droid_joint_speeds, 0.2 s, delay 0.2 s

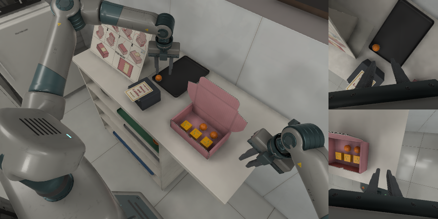R joints 98 56 -82 112 -73 89 -122, 541 -251 113, 0 26 -97, -1 -97 -26, 22. L joints 122 39 -118 98 -75 82 -85, 635 272 125, 9 11 -99, 68 -73 -2, 48. Torso joints 557. Camera 128 -266 819, 41 43 -80, 72 -69 0

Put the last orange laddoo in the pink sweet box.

[0.00, 0.00, 0.00, 0.00, 0.00, 0.00, 0.00, 0.83, -0.14, -0.15, -0.11, -0.44, 0.15, 0.20, 0.47, 0.62, 0.000]
